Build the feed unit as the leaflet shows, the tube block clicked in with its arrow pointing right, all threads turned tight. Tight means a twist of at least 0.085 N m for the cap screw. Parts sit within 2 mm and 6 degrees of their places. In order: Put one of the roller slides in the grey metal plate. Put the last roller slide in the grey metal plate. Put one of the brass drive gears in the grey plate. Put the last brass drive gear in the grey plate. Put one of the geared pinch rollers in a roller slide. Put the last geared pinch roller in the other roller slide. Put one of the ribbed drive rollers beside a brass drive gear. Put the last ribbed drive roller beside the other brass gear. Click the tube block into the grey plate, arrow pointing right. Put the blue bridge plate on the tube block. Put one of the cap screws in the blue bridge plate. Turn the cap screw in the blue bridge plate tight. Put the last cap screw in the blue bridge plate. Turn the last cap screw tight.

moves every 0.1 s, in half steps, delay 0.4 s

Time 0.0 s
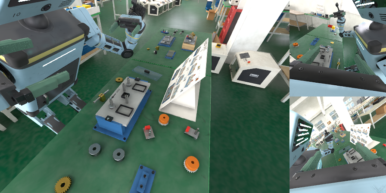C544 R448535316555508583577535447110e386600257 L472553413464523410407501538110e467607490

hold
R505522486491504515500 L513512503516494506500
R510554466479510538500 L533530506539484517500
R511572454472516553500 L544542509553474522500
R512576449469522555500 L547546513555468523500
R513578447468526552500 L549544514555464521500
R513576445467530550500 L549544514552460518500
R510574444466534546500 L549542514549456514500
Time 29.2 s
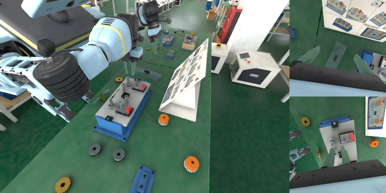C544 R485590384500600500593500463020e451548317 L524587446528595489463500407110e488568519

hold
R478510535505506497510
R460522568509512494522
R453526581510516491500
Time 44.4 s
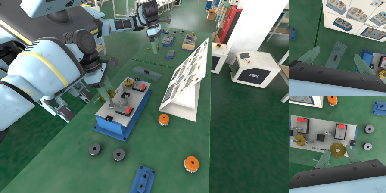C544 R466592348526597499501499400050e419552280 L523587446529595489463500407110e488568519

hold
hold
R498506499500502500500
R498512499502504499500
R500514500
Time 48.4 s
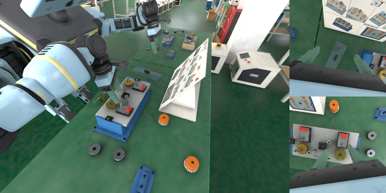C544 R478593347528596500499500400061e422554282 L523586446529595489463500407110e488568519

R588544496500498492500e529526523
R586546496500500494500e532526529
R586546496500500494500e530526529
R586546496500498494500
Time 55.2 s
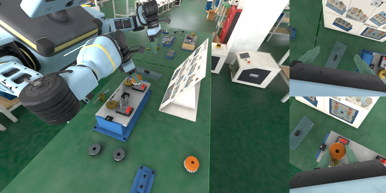C544 R494599383538592511529499404046e446557306 L523587446529595489463500407110e488568519

R500514500
R500510500
R500512500
R500510500
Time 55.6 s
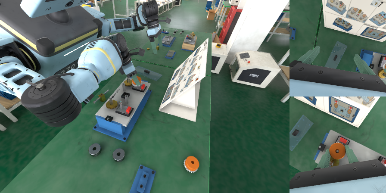C544 R494602383538592511529499404046e446558306 L523587446529595489463500407110e488568519

R500508500
hold
hold
R500506500500500500510
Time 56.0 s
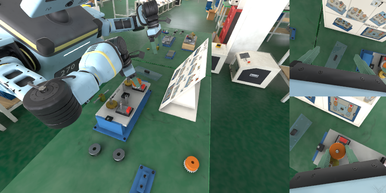C544 R494605383538592511529499404046e446560306 L523587446529595489463500407110e488568519

R500506500500500500508
hold
hold
R500478500
R500442500e499458502
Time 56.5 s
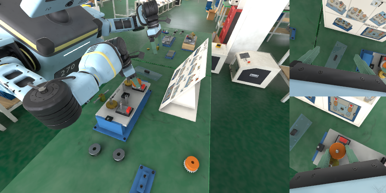C544 R493605383538592511529499404054e446560305 L523587446529595489463500407110e488568519

R511428480500504500500e493452496
R532438448499510498503
R548450423499514498504
R550454416499514498500
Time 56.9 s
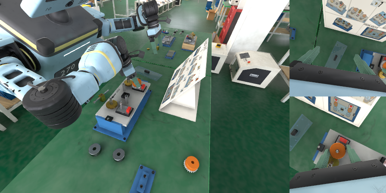C544 R494602383538592511529499404054e446560305 L523587446529595489463500407110e488568519

R550466416499516496500
R552484416499516496500
R556506413499516496504
R554524413499514496500
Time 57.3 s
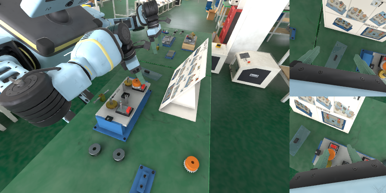C544 R501589370540591508522499402058e442552302 L523587446529595489463500407110e488568519

R552536414499514496500
R554536413500516494500
R552536416500516494503
R552536416498514494500
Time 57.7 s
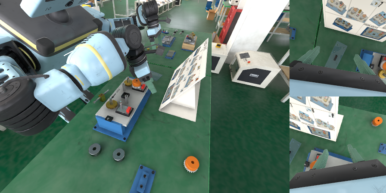C544 R512587351543590503510498401062e438552296 L523587446529595489463500407110e488568519

R552536416501514496500e499514498
R552536416501514496500
R552536416500514494500
R553538418500514494500
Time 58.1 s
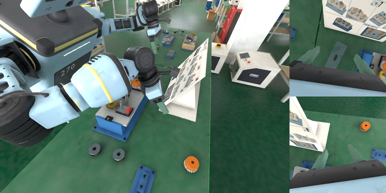C544 R524595332546589498499498400065e435558293 L523587446529595489463500407110e488568519

R554536415500516494503
R555536417500514494500
R547530428500512494500
R535524445500510494500
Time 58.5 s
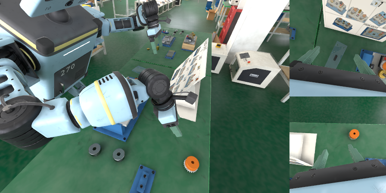C544 R535603313548587493488499401065e435562293 L523587446529595489463500407110e488568519

R521514470
R510510489499502498500
R502506499
R501504502
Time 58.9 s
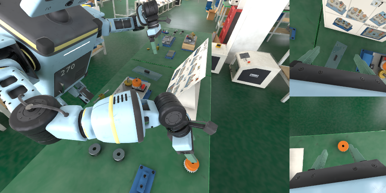C544 R545611295550586488478500402068e440566298 L523587446529595489463500407110e488568519

R501502502
hold
hold
hold
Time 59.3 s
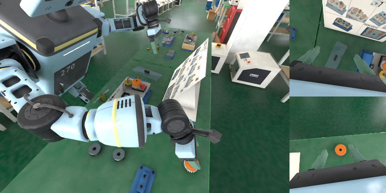C544 R546613292551585487476500403068e442567300 L523587446529595489463500407110e488568519

R503532495500504500500
R504562491500508500500
R502568493
R501552496
R500536500
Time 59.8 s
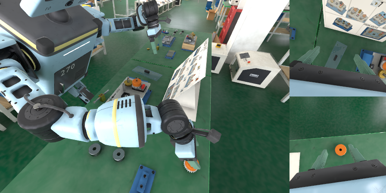C544 R547613293551585487476500403068e442568300 L523587446529595489463500407110e488568519

R500522500500502500500
hold
hold
hold
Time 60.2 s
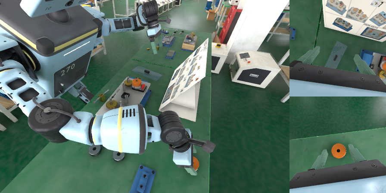C544 R547626291551585486473500404068e443574302 L523587446529595489463500407110e488568519

R500500500500500500464
hold
hold
hold
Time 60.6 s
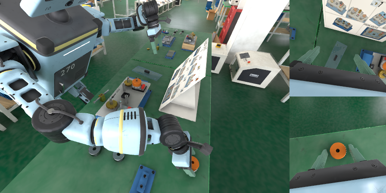C544 R547629291551585485472500404068e443575303 L523587446529595489463500407110e488568519

hold
hold
hold
hold
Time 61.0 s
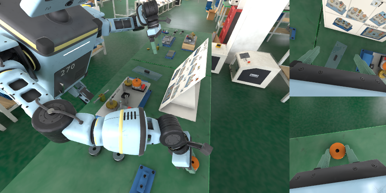C544 R547629291551585485472500404046e443575303 L523587446529595489463500407110e488568519

R486476510500496500500
R468450521500494500500
R451440534500492500500
R437444545502490499500
R432444549501488502500
R430444549501486502500e455468456
R430444549501488502500
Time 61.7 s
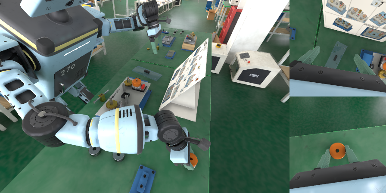C544 R544623294551585486474499403046e439573298 L523587446529595489463500407110e488568519

R428444550501488502500
R431444551501488502500
R431444551500488500500
R432444549500488500500
